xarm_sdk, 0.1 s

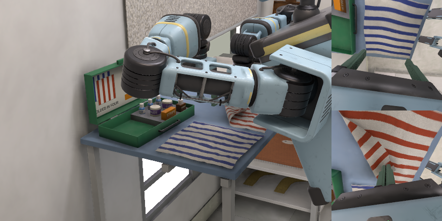R 358 -166 47, 0 0 -100, -91 -41 0, 1. L 371 130 167, 0 -1 -100, -100 7 0, 110. Base. Camera -302 1310 668, 51 -78 -37, -84 -54 -4
right.set_servo_cartesian([358.5, -165.8, 47.2, 180.0, -0.2, -66.0])
right.set_gripper_position(7)
left.set_servo_cartesian([370.5, 130.4, 166.6, -180.0, -0.5, -94.2])
left.set_gripper_position(850)
base.move(0.0, 0.0, 0.0)

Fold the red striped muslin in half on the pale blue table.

right.set_servo_cartesian([364.2, -163.0, 53.2, 180.0, -0.2, -65.9])
right.set_gripper_position(0)
left.set_servo_cartesian([370.5, 130.3, 166.5, -180.0, -0.5, -94.2])
base.move(0.1, 0.0, 0.0)
